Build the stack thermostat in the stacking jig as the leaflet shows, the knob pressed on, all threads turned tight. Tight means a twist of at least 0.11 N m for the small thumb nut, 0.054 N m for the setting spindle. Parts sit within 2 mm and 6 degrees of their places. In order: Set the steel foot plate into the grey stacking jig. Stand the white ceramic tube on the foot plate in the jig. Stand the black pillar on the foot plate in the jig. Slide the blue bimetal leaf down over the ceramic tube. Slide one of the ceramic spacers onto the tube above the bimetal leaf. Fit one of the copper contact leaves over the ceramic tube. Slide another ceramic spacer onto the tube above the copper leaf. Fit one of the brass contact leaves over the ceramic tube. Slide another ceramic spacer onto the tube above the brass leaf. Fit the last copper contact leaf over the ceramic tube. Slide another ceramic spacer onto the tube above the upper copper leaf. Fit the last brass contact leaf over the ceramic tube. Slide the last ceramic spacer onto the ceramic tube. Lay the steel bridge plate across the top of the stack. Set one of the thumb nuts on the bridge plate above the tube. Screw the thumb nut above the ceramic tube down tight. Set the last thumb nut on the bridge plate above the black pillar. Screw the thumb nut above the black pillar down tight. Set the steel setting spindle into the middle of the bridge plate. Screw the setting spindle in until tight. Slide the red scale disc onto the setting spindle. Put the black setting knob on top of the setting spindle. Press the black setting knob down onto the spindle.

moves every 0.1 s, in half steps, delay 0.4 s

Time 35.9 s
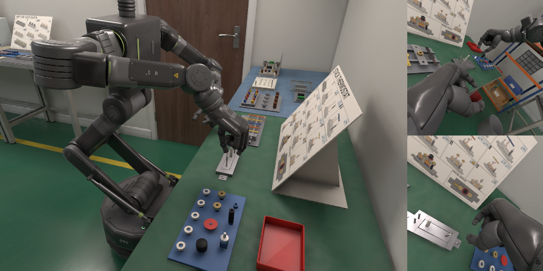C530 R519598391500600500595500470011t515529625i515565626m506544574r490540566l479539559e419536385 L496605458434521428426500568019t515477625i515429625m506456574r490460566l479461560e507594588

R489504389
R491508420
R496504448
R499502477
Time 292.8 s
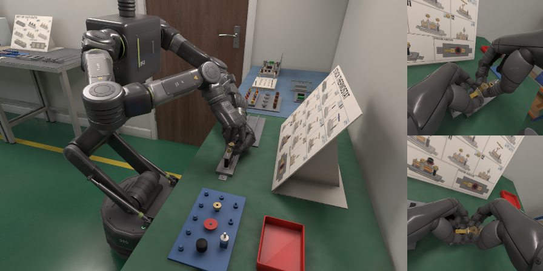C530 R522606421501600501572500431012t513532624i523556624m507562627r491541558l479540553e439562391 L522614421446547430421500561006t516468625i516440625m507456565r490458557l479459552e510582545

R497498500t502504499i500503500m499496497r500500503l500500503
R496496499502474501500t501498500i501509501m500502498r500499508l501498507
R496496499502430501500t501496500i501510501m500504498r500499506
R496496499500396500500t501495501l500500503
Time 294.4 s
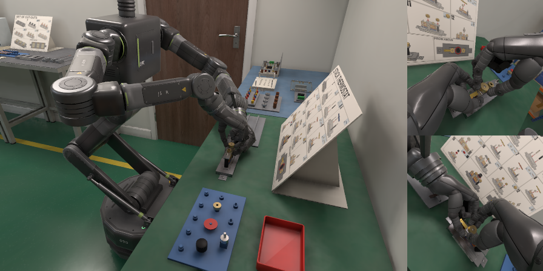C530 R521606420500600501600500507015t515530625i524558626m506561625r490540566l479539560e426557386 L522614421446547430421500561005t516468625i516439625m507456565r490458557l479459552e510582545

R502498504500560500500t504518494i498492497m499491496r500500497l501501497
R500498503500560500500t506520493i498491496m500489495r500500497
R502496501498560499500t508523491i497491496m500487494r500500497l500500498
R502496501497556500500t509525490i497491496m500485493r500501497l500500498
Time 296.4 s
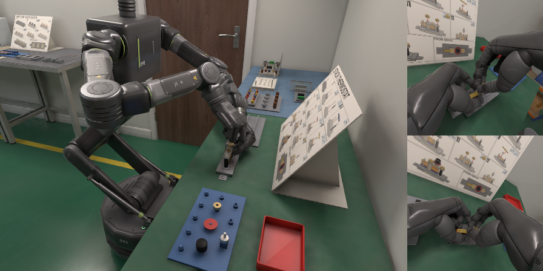C530 R522606421500600501582500443008t521537623i524559625m506562625r490541560l478540554e436560390 L522614421446547430421501562006t515468625i516440625m507456565r490458557l479459552e510582545

R502498504i500495500m500494500l500500503
R500498503501490498500t501507500i500496500m500495500
R500498503t501500500i500495500
Ri500495500m500500499
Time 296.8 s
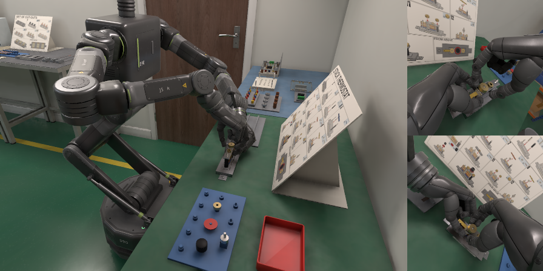C530 R521606420499600500600501498023t513527625i524564625m507565625r490540564l479539558e427557387 L522614421446547430421501561006t515468625i516439625m507456565r490458557l479459552e510582545

Rt501511497i499497499m499495498l500500499
R499498504500516500500t502522493i498494497m499491496r500500497l500500497
R499498504500538500500t502524492i498492496m499490496l501500497
R499498504500554500500t502521492r500500497
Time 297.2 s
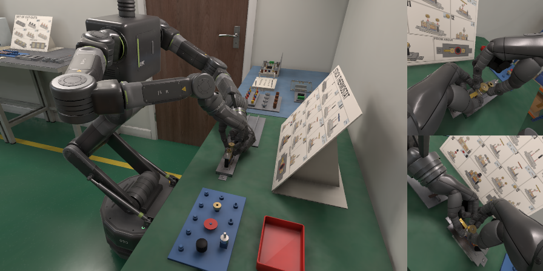C530 R521606420500600501600500507015t515530625i524559626m507561626r490540566l479539560e426555386 L522614421446547430421500561006t515468625i516439625m507456565r490458557l479459552e510582545

R500496503498558499500t503523491i499490496m500489495r500500497l501501498 Lt501491497i500504499
R500498503500558500500t505525490i498489496m500487494l501501498
R502498504500558500500t506526490i498488496m500486494r500500497l500500498
R502498504500558500500t507527489m499485493r500500497l500500498e542506513
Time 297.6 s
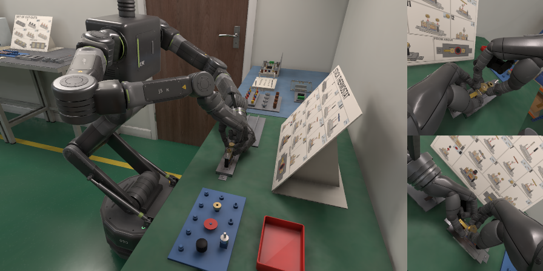C530 R521606420500600501600500492011t514533624i523558625m506560625r490540563l479539557e426556386 L522614421446547430421500561006t515468625i516439625m507456565r490458557l479459552e510582545

R501498506499558502500t509527489l500500498
R499498504499542502500t511527489i497491496m498483492r500501498l500501498
hold
Rt514527489m498480490r499501499l500501499
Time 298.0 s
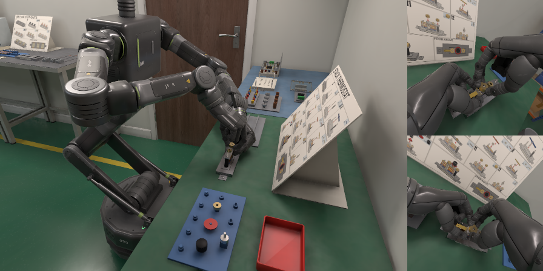C530 R522606421500600501587500451009t509535624i524556624m507561626r491540559l479540554e434558389 L522614421446547430421500561005t516468624i515439625m507456565r490458557l479459552e510582545

R497498500
Rt515527489i498492497r500501499l500501499
Rt510517495i499495498m499488495
Rt501503499i500499499m500498499r500500501l500499500
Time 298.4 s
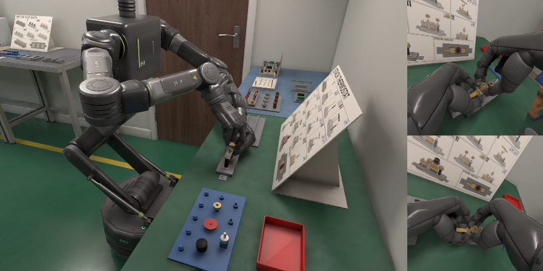C530 R522606421501600500577500436009t508535623i523555624m507563627r490541557l479541552e438559390 L522614421446547430421500561005t516468624i515439625m507456565r490458557l479459552e510582545

R497496500502486501500t499500500i500501500m500501500r500499501l500499501
R496494499500446500500t499499500i500501500m500502500
R497492498500410500500t500498500i500501500m500503500
R497494498500394500500i500502500m500503500
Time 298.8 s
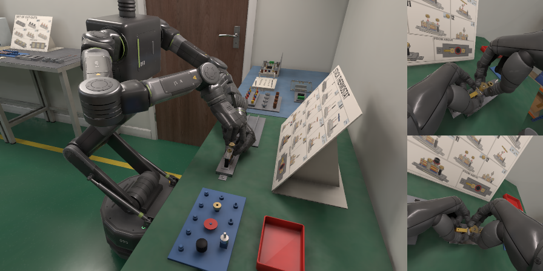C530 R522606421500600500577500436011t508534624i523556624m507563627r490541557l478542551e438559390 L522614421446547430421501561005t516468624i515439625m507456565r490458557l479459552e510582545

R500496500501402498500t507502501m499494499r500500508l501498507e458474487
R500498503500434497500t507501501i500501501m499492499
R500498503500470497500t506501500i500501500m500493499
Rm500494499l500500502
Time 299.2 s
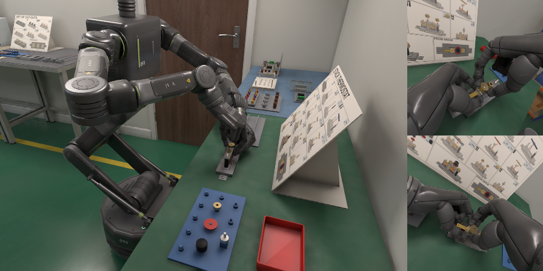C530 R521606420499600501597501478017t508531624i524559625m507566626r490541558l478541552e429557387 L522614421446547430421501562005t515468624i515439625m507456565r490458557l479459552e510582545

Rt503513497i499495499m500495498l500501500
Rt503524492i499490497m499491495r500500497l500500498
R498498503500504500500t504531487i498486495m499487493l501500497
R499498504500522500500t505530488r500500497l501501497
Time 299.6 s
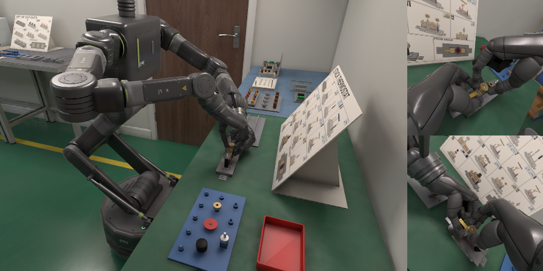C530 R522606420500600500600500507014t513531625i524561625m507559626r490541565l479539559e426554386 L522614421446547430421500561005t515468624i515439625m507456565r490458557l479459552e510582545

R499498504500542500500r500500497l501501497
R501498506500554500500t506528488
R501498506500558500500m499486493r500500497l500500498 Lt500492499i501505499
R501498506500560500500
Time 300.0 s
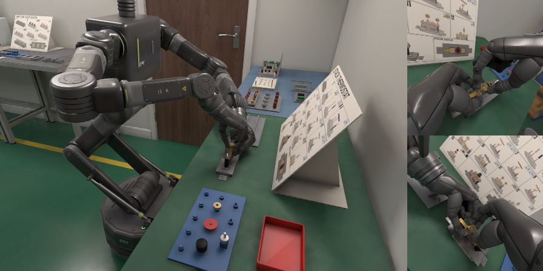C530 R521606420500600500600500503010t512534624i524559625m506559625r490541563l479539556e426554386 L522614421446547430421500561005t515468624i515439625m507456565r490458557l479459552e510582545

R501498506500560500500t510527489r500501497l500500498
R501498506500558500500e542506513
R502498504500556500500t513526489l500501498
R502498504500538500500t514527489r499501498
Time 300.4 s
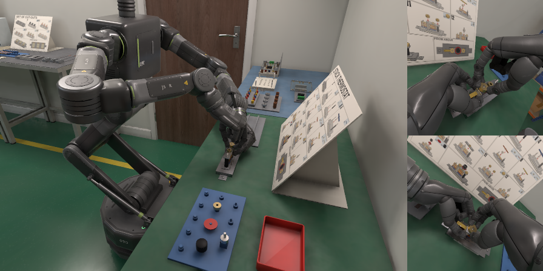C530 R521606420500600501594500467008t507535623i524558625m506560626r491541559l479540554e430556387 L522614421446547430421500561006t515468625i516439625m507456565r490458557l479459552e510582545

hold
R501498506
hold
Rt515527489i497488495r500501500l500501500
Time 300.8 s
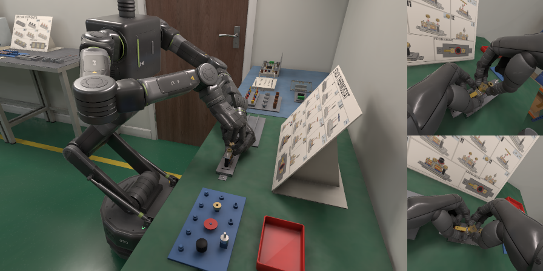C530 R522606420500600501578500437007t507536623i524558625m506558625r490542557l479541551e437558390 L522614421446547430421501561006t515468625i516439625m507456565r490458557l479459552e510582545

hold
Rt508514496i498494498m500493497
R502496504500500500500t499500500i500499500m500501500r500499500l500499500
R502496504500478500500t498500500i500501500
R500494503500436500500t499499499m500502500
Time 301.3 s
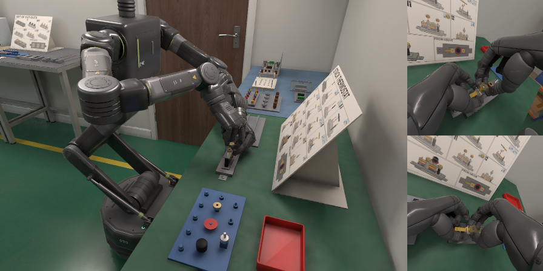C530 R522606420500600501577500436008t508535623i524558625m506558625r490542556l478541551e438558390 L522614421446547430421501561006t515468625i516439625m507456565r490458557l479459552e510582545

R497494500500404500500t500499499i500502499m500502500
R497496500501394498500t501499499i500503500m500503500e440474481
R498498499500408497500t508500501i499497501m500501500r500499510l501498508
R500498500500442497500t508499501i499498501
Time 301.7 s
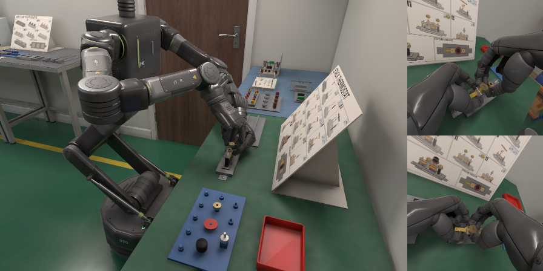C530 R522606421500600501582501442012t507533624i524559625m506559625r490542556l478541551e435557389 L523614421446547430421500561006t515468625i516439625m507456565r490458557l479459552e510582545

Ri500495500m500501500
Rt502503500i500498500m501500500r500500502
Rt501511497i499495498m500496498r500500499l500500499
Rt501515496i498494497m500494498r500500497l501500497
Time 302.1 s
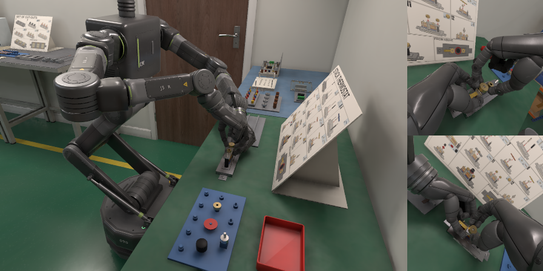C530 R522606421499600500600501497016t510531624i524561625m506563625r490541559l478540553e427554386 L522614421446547430421501561006t515468625i516439625m507456565r490458557l479459552e510582545

R499498502500506500500t501513496
R500498503500526500500t502514496i499492498m500495499r500500497l501501497
R500498503500546500500t502517495i499491497m500493498r500500497
R499498504500556500500t503519494i498490497m499492497l500500498
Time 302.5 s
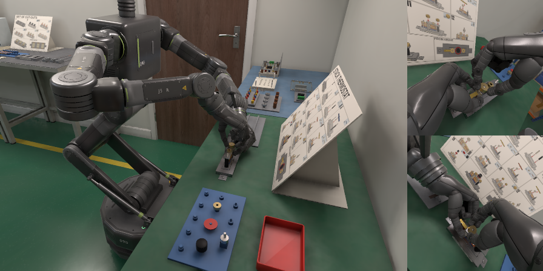C530 R521606421500600500600500507012t515532624i524558625m506561624r490540565l478539558e426554386 L522614421446547430421500561006t515468625i516439625m507456565r490458557l479459552e510582545

R499498504500558500500t504521493i497490496m499491496r500500497l500500498e527502507
R502498504500558500500t506523491i497489495m499490495l500501498
R503498502500560500500t507520493i498490496m500491496r500501497l500501498
R502498504500558500500t507518494i499492497m500492497l500501498
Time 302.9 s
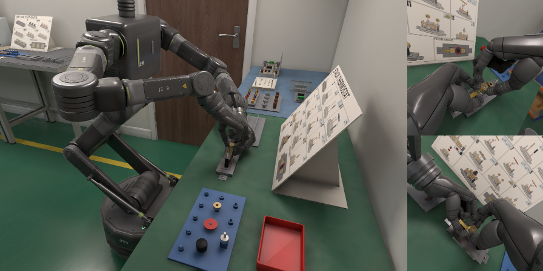C530 R521606421500600501600500492011t514533624i524557625m506561625r490540562l479540555e427554386 L522614421446547430421501561006t515468625i516439625m507456565r490458557l479459552e510582545

R500498503500552500500t508520492i498491496m500491496r500501498
R500498503499534502500t508523491i497490496m500490495l500501499
Rt509526489i497488495m500488494r499501499
hold
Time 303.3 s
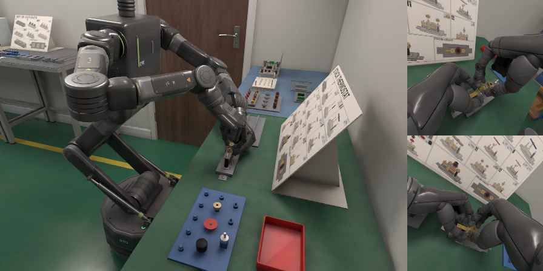C530 R522606421500600501590500456009t511534624i523556625m506560624r490541558l479540553e433555388 L522614421446547430421501561006t515468625i516439625m507456565r490458557l479459552e510582545

Rr500501499
Rt508523491i498489496m499489495
Rt504511497i499495498m500495498
R500496503500498500500t500499500i499500500m501500500r500499500
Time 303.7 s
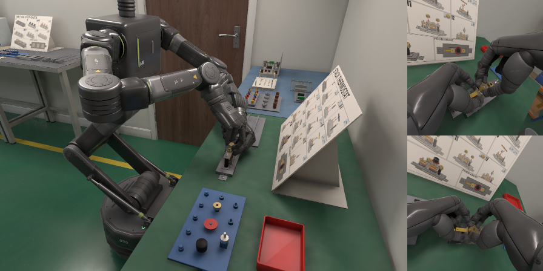C530 R522606421500600501576500435009t512534624i523556625m506561624r490542556l478542551e439557390 L522614421446547430421500561006t515468625i516439625m507456565r490458557l479459552e510582545

R499494502500470500500t500499500i499501500m500501500
R497494500500428500500t500499500i500502500m500502500
R496494499500402500500t501499500i500503500m500502500e427480475
R496496499501398498500t501498500i500504500m500504500
R498498499500414497500t504501500i500496500m500496500r500499510l501497509e459480488 Lt501491497i500504499
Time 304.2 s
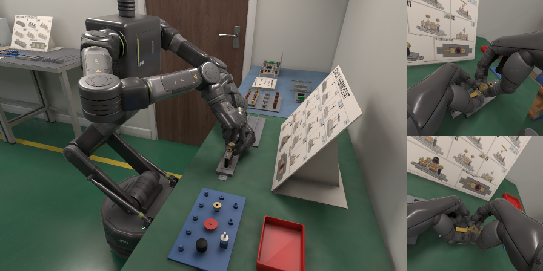C530 R522606421500600501577501437012t511532624i524556625m507562625r490542556l478542551e437556390 L522614421446547430421500561006t515468625i516439625m507456565r490458557l479459552e510582545

R500500500500448497500t503501500i500496500m500496500
R499500502501480498500t502501500i500497500
Ri500501499m500496500
Rt501501500
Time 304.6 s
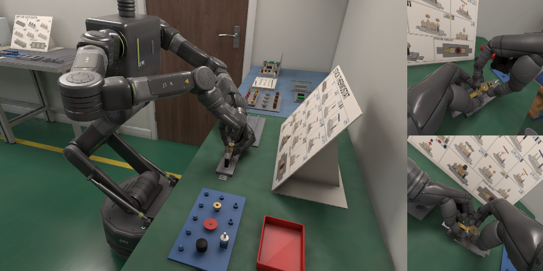C530 R521606421499600500600501492018t512530624i524560625m507565625r490541557l478541551e427553386 L522614421446547430421501561006t515468625i516439625m507456565r490458557l479459552e510582545

Rt501504499i499497499m500500499
R499498502500508500500t502515496i498491498m499495497r500500498l500501498
R499498502500528500500t502521493i498489497m499492496r500500497l501500497
R499498504499546502500r500500497l501500497
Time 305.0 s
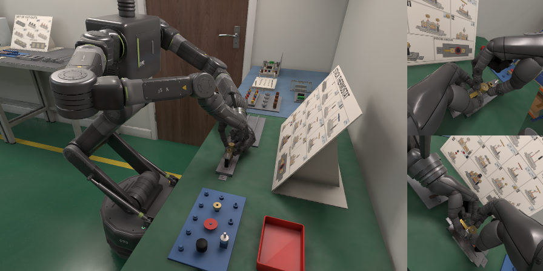C530 R522606421500600501600500507015t514530624i524559625m507560625r490541566l479539560e426552386 L522614421446547430421500561005t516468624i515439625m507456565r490458557l479459552e510582545

R499498504499556502500t502518494m500491496r500500497l501500497
R500498503500558500500i498491497m500490496r500500497e531500508
R500498503498560499500i498493497m499489495r500500497l500500498
R500498503498558499500i498494498r500500497l500500498
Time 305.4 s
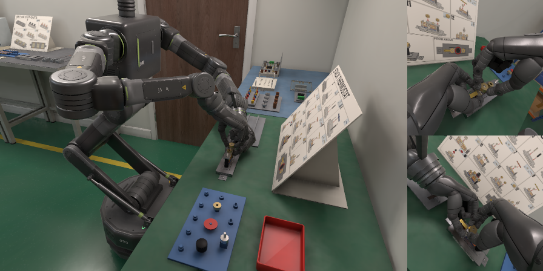C530 R521606421500600501600500496010t515533624i524556625m506560625r490541564l479539557e427553386 L522614421446547430421500561005t516468624i515439625m507456565r490458557l479459552e510582545

R499498502499558502500m499488495l500500498
R499498502500552500500t504519494i499494498r500501497l500501498
R499498502500532500500t504521492i499492497m500486494
Rt505524491i498491496m499485493l500501499
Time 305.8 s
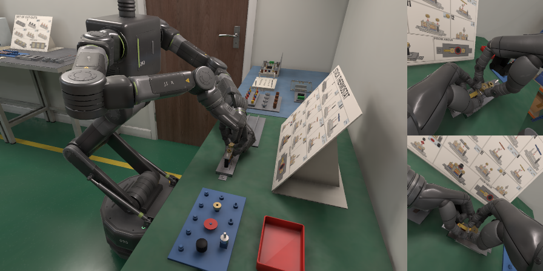C530 R522606421500600501591500459009t513533623i523553624m506561625r490540560l479539554e433554388 L522614421446547430421501561005t516468624i515439625m507456565r490458557l479459552e510582545

Rt505525490m499483492r499501499l500501499
Rt505526490i498491497m499482492
Rr499501499l500501499
Rt504522492i498493497m499485493r500501499
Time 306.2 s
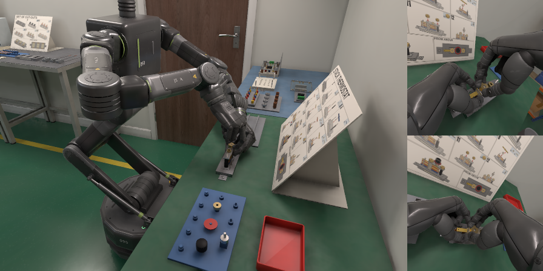C530 R522606421501600500577500436008t513534623i524552624m506561625r490541557l479540552e439555390 L522614421446547430421500562005t516468624i515439625m507456565r490458557l479459552e510582545

R499498502t501509497i499498498m500493497
Rt500499500i500502500m501500500r500499501l500499501
Rt500499500i500502500m500501500r500499501
R499496502t500499500i500502500m500501500
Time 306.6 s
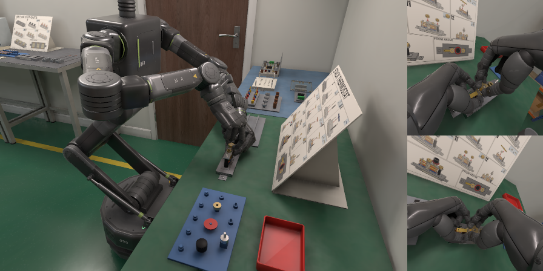C530 R522606421501600500576500435006t514535624i524550624m506561625r490542556l478542551e439555390 L522614421446547430421501562005t516468624i515439625m507456565r490458557l479459552e510582545

R499492502t500498500i500503500m500502500
R499486502t500496500i500506501m500504500
R499474502t501495500i501512501m500505499r500500503l501500502 Lt500492498i501506498
R499464502t501497500i500513500m500503499r500499504l501499505
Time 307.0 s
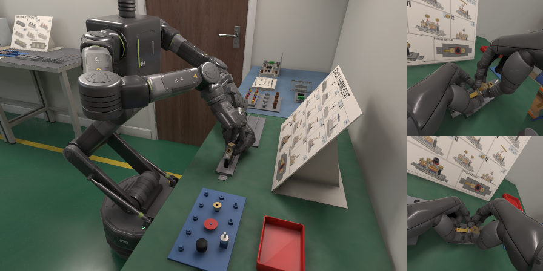C530 R522606421500600501576500435011t513532624i524553624m506563626r490541557l478541552e439555390 L522614421446547430421501562005t516468624i515439625m507456565r490458557l479459552e510582545

R499462504t501499500i499507500m500499500
R499466504i499501500r500499505l500500503
R500476503l500500502
Rr500501503
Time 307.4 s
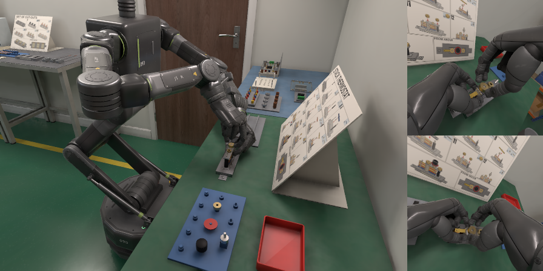C530 R522602421500600500576500435024t514528624i524565625m506568625r490541560l478540554e439554390 L522614421446547430421501561005t516468624i516439625m507456565r490458557l479459552e510582545

Rr500500502l500500502
hold
hold
Rl501499501
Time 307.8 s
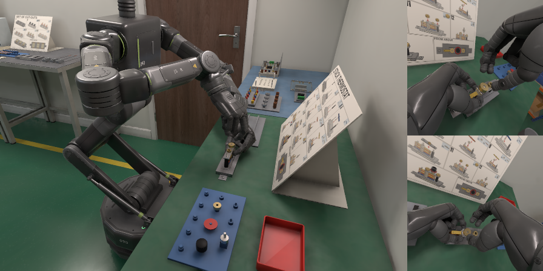C530 R522598421500600501576500436023t514528624i523566625m506566625r490540565l478540558e439552389 L522614421446547430421501561005t516468624i516439625m507456565r490458557l479459552e510582545

R497498498499498502500t501499500i500501500m500501500
R494498484499496502500
R488498459500492500500
R481498424500484500500
R474498395500476500500e407484475
R470496375500468500500
R468496363501462498500
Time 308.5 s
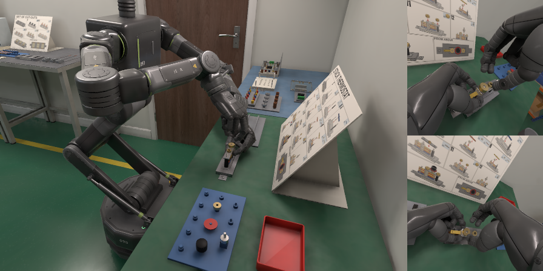C530 R522598419500600500578500437025t515527624i523567625m506567625r490540566l479539560e436552388 L522614421446547430421500561005t516468624i516439625m507456565r490458557l479459552e510582545

R466498362501460498500
R466496362498460499500
R469494369498462499500
R472500388498468499500
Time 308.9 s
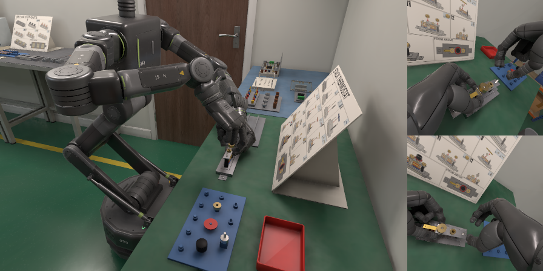C530 R517598402499600500586501448025t515527624i523567625m506567625r490540566l479539560e423550385 L522614421446547430421501561005t515468624i516439625m507456565r490458557l479459552e510582545

R478508418498476499500
R488518452498482499500
R494528478498488499500
R497528493500492500500
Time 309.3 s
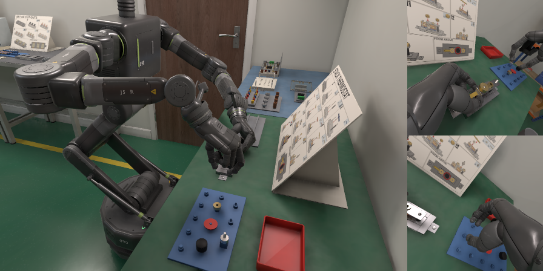C530 R510598373499600501597501474025t515527624i523567625m506567625r490540566l479539560e409548384 L522614421446547430421501561005t515468624i516439625m507456565r490458557l479459552e510582545

R498518503499496502500
R499504504
hold
hold
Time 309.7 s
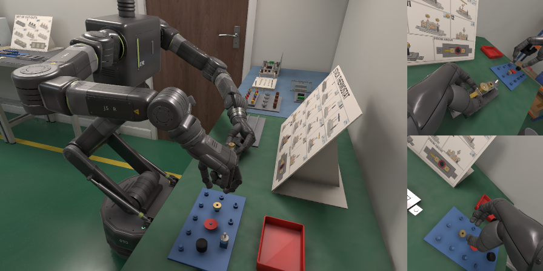C530 R508601363500600501599500484025t515527624i523567625m506567625r490540566l479539560e409549384 L522614421446547430421500561005t516468624i516439625m507456565r490458557l479459552e510582546

hold
hold
hold
R500496503
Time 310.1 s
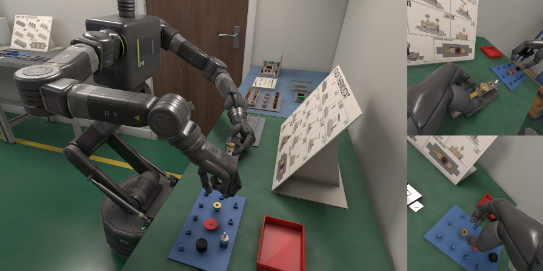C530 R508604363499600500599501486025t515527624i523567625m506567625r490540566l479539560e409550384 L522614421446547430421500561005t515468624i516439625m507456565r490458557l479459552e510582545

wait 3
R499506502
R499520502
R498534503
R498540503
R498536503
R499530502e502500501
R499520502
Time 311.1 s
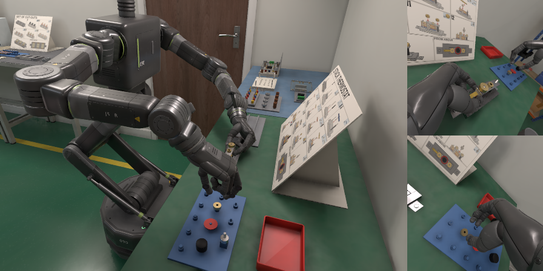C530 R508606363499600500599501486025t515527624i523567625m506567625r490540566l479539560e410551384 L522614421446547430421500561005t516468624i516439625m507456565r490458557l479459552e510582545

R500512503t500502500i500499500m500497500
R500506503t500504500i500497500m500495500
R500502503m500495500
R499500502t500503501i500497501m500495500
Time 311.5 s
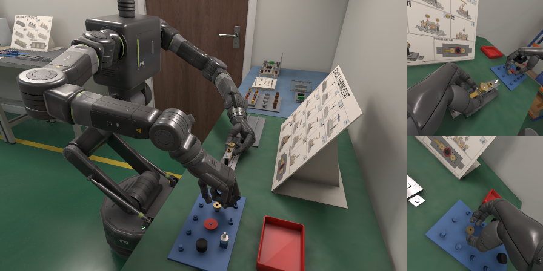C530 R508613363499600501599501486025t515527624i523567625m506567625r490540566l479539560e410551384 L522614421446547430421500561005t515468624i516439625m507456565r490458557l479459552e510582545

Rt500503501i500497501m500495500
Rt500504500i500496500m500495500
Rt500501500i500494500m500500499
Rt500500499i500494499m500501499
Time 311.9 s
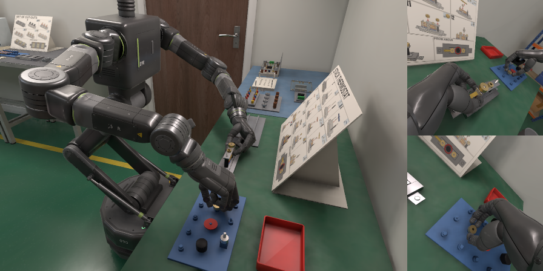C530 R508615363500600500599501486018t515530624i523564625m506562625r490540566l479539560e411552384 L522614421446547430421500561005t516468624i516439625m507456565r490458557l479459552e510582545

Rt500504499i500499499m500498499
Rt501510498i499498499m500495499r500501499l500501498
Rt501509498i499499499m500496499r500500497l500500497
Rt500507498
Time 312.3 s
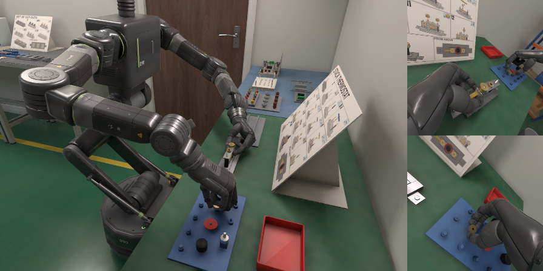C530 R508615363500600500599500486014t515531625i524561626m506559626r490540566l479539560e411552384 L522614421446547430421500561005t516468624i516439625m507456565r490458557l479459552e510582545

Ri500497499m500496499r500500497l500500498
R499490502l501501498
R499482502
R500474503r500501498l500501498
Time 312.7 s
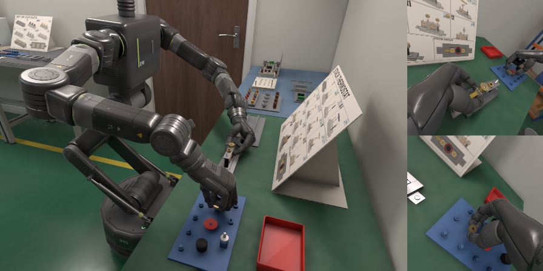C530 R508615363499600500599501486012t516533625i523561625m506559625r490540564l479539558e411552384 L522614421446547430421500561005t516468624i516439625m507456565r490458557l479459552e510582545

R499468504
R498466503
R499466502
R499478502
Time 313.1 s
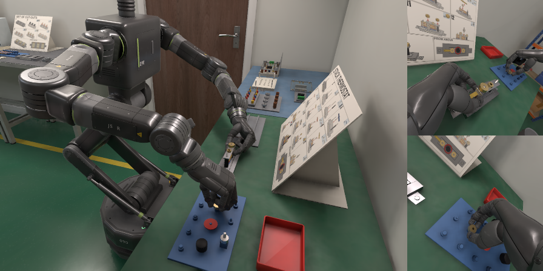C530 R508614363499600500599501486012t516533624i524560625m506559626r490540561l479540555e410551384 L522614421446547430421500561005t516468624i516439625m507456565r490458557l479459552e510582545

hold
hold
hold
R502488514498498499500
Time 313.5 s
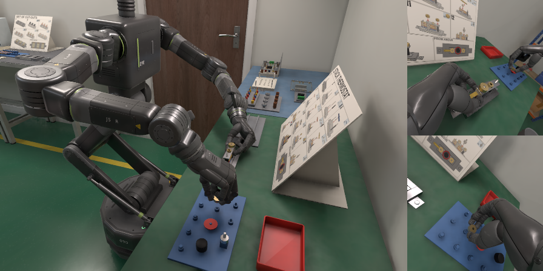C530 R508608363500600500599501486012t516533624i524560625m506559626r490541560l478541554e410550384 L522614421446547430421500561005t516468624i516439625m507456565r490458557l479459552e510582545

R505478531498494499500
R511462560497486498500t500506499m500495498
R514454587497478498500
R520454616495470496500
R522464630495464496500
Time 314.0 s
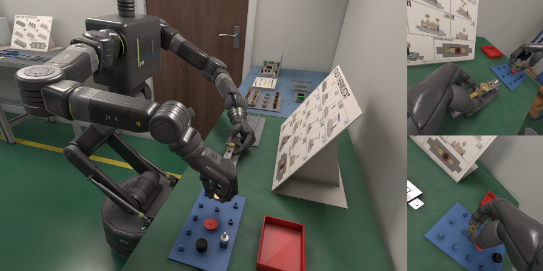C530 R508607364500600500599500487012t516533624i524560625m506559626r490541560l478541554e409550384 L522614421446547430421500561005t516468624i516439625m507456565r490458557l479459552e510582545

R525474636495464496500
R524484628497466498500e527498500
R518490604497474498500
R514498577498484499500
